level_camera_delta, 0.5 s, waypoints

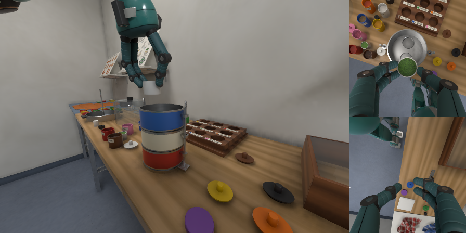R 336 -52 -179, 0 100 -1, 53 1 85, 24, tips 0 -21 145, 12 20 146, -12 20 147. L -59 -16 289, 13 96 26, 87 2 -50, 35, tips 0 26 145, 12 -28 147, -12 -23 146. Base. Head 46 14. Camera 231, 0 25 97, 100 0 0

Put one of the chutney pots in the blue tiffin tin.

R500500500500500500501t500500500i500501500m500500500 L500500500500500500485t500496499i500505499m500502499 B493516500 E500500
